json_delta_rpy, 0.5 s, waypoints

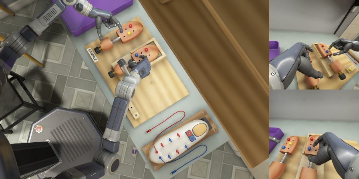R 631 78 116, 10 62 -78, 98 -19 -2, 23, tips 16 20 124, 16 71 126, 6 44 66, -10 42 58, -22 40 53. L 598 240 136, -14 -80 -58, -98 18 -1, 59, tips 15 4 125, 15 -97 125, 6 -44 74, -10 -40 66, -21 -39 60. Base. Camera 421 -196 1329, 10 13 -99, 83 -56 1

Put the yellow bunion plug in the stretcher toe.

{"right": {"position": {"x": -131.5, "y": -129.4, "z": -35.3}, "rotation": {"roll": -0.1, "pitch": -1.4, "yaw": 8.5}, "grip": 0.34, "thumb": {"thumb_x": -1.0, "thumb_y": -5.0, "thumb_z": 0.0}, "index": {"index_x": -0.3, "index_y": 9.2, "index_z": -0.9}, "middle": {"middle_x": 0.0, "middle_y": -0.3, "middle_z": 7.5}, "ring": {"ring_x": 0.1, "ring_y": -0.8, "ring_z": 6.6}, "little": {"little_x": 0.9, "little_y": -1.8, "little_z": 5.7}}, "left": {"position": {"x": -0.1, "y": -0.7, "z": 0.1}, "thumb": {"thumb_x": -0.1, "thumb_y": -0.6, "thumb_z": -0.2}, "index": {"index_x": -0.1, "index_y": 0.1, "index_z": -0.2}, "middle": {"middle_x": 0.0, "middle_y": 0.0, "middle_z": 0.1}, "ring": {"ring_x": -0.1, "ring_y": -0.2, "ring_z": 0.0}, "little": {"little_x": 0.4, "little_y": -0.1, "little_z": 0.0}}, "base": {"forward": 0.0, "left": -0.1, "turn_left": 0.0}}
